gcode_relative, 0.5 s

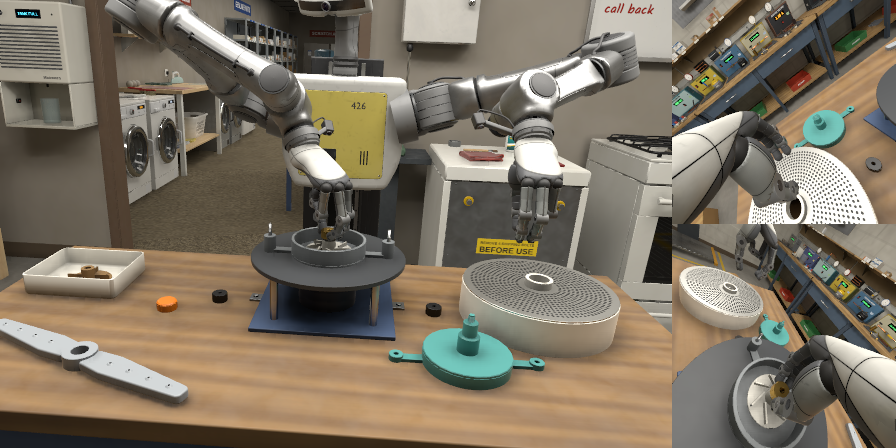R 551 5 964, 0 0 -100, 75 66 0, 19, tips 16 33 134, 26 67 135, 7 68 135, -11 47 60. L 581 325 993, 0 0 -100, -100 0 0, 39, tips 14 -23 134, 26 -78 135, 7 -78 135, -11 -43 71. Base. Camera 1382 57 1245, -95 -5 -31, -6 100 4

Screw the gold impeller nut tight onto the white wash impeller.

T1 G91 G1 X-1.4 Y0.1 Z-1.5 A-0.1 B0.1 C-43.2 S3.6
T1 M100 (thumb) 0.0 -2.3 0.8
T1 M100 (index) 0.6 2.0 0.0
T1 M100 (middle) -0.6 1.0 1.0
T2 G91 G1 X0.0 Y0.0 Z0.0 A0.0 B0.0 C0.0 S38.9
